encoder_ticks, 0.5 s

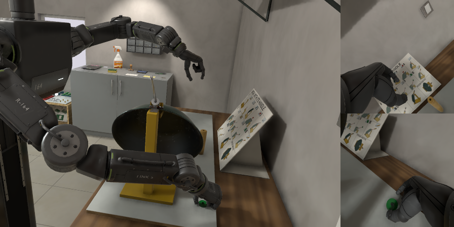R joints 49 12 -50 47 61 -41 7, 656 -58 28, -10 36 -93, 97 26 0, 27, tips 12 12 104, 12 67 105, 5 36 62, -8 34 55, -18 32 50. L joints 126 69 -124 112 62 -46 52, 573 301 344, 26 -2 -97, -96 8 -26, 20, tips 13 -17 105, 13 -62 105, 5 -37 62, -8 -33 55, -18 -33 50. Torso joints 783. Base. Camera 602 -727 538, -11 94 -33, 99 15 8
2604,2188,1483,2579,2737,1579,2123,27,12,12,104,12,67,105,5,36,62,-8,34,55,-18,32,50,3476,2828,641,3325,2759,1527,2644,20,13,-17,105,13,-62,105,5,-37,62,-8,-33,55,-18,-33,50,783,0,0,2048

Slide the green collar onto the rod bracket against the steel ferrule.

2593,2217,1460,2640,2741,1589,2174,28,12,11,104,12,66,105,5,36,62,-8,34,55,-17,32,49,3475,2828,641,3325,2757,1528,2646,20,13,-17,105,13,-63,106,5,-37,62,-8,-34,55,-18,-33,51,784,0,0,2048
